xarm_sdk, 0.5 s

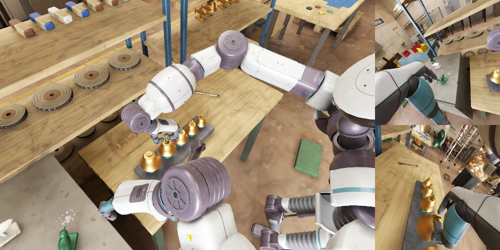R 713 7 158, 0 1 -100, -72 -69 -1, 11, tips 24 36 133, 26 80 135, 9 54 92. L 594 399 437, 0 -1 -100, -97 -24 0, 119, tips 21 14 152, 30 -130 154, 6 -130 154. Base. Camera 445 544 992, 20 -61 -77, -94 -34 3
right.set_servo_cartesian([712.5, 6.8, 158.4, -179.7, 0.6, -46.1])
right.set_gripper_position(77)
right.move_thumb(24.0, 35.9, 133.1)
right.move_index(26.4, 80.0, 135.0)
right.move_middle(8.5, 54.2, 92.2)
left.set_servo_cartesian([593.6, 398.9, 437.0, -180.0, -0.4, -75.9])
left.set_gripper_position(850)
left.move_thumb(21.5, 13.7, 151.9)
left.move_index(29.9, -129.6, 153.6)
left.move_middle(5.8, -130.1, 154.5)
base.move(0.0, 0.0, 0.0)

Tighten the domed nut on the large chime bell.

right.set_servo_cartesian([713.2, 5.6, 158.9, -180.0, -0.5, 13.8])
right.set_gripper_position(76)
right.move_thumb(24.2, 35.8, 133.8)
right.move_middle(8.5, 54.3, 92.5)
left.set_servo_cartesian([593.5, 398.6, 437.2, -179.9, -0.5, -75.9])
